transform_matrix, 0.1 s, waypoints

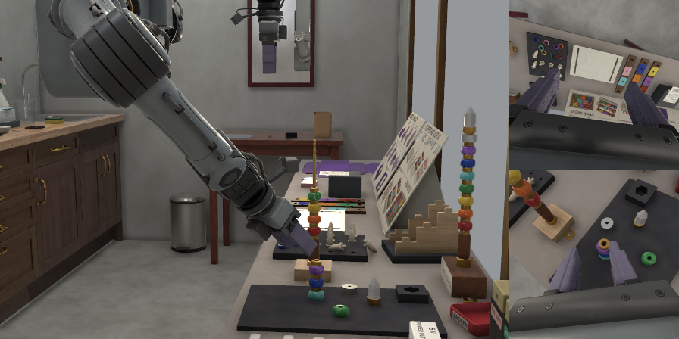R 387 -148 918, 52 49 -70, 69 -73 0, 42. L 295 445 1233, 0 0 -100, 0 100 0, 94. Base. Camera 409 -1334 1242, -9 98 -15, 100 9 0
right matrix: 0.505 0.685 0.525 0.387 0.479 -0.728 0.491 -0.148 0.718 0.004 -0.696 0.918; gripper: 0.042
left matrix: -1.000 0.000 0.000 0.295 0.000 1.000 -0.001 0.445 0.000 -0.001 -1.000 1.233; gripper: 0.094
base: 0.000 0.000 0.000

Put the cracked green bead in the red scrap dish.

right matrix: 0.504 0.688 0.523 0.382 0.482 -0.726 0.490 -0.112 0.716 0.005 -0.698 0.955
left matrix: -1.000 0.000 0.000 0.295 0.000 1.000 0.000 0.445 0.000 0.000 -1.000 1.234
base: 0.000 0.000 -0.001
